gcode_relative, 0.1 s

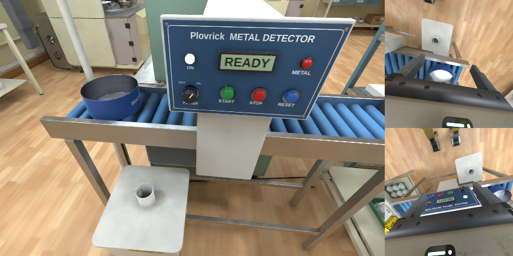R 341 -5 1241, 0 0 -100, 0 100 0, 110. L 420 369 1139, 0 0 -100, 0 100 0, 110. Camera 124 9 1229, 76 8 -65, 11 -99 0

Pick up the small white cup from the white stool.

T1 G91 G1 X0.0 Y0.0 Z0.1
T2 G91 G1 X0.0 Y-0.1 Z0.0
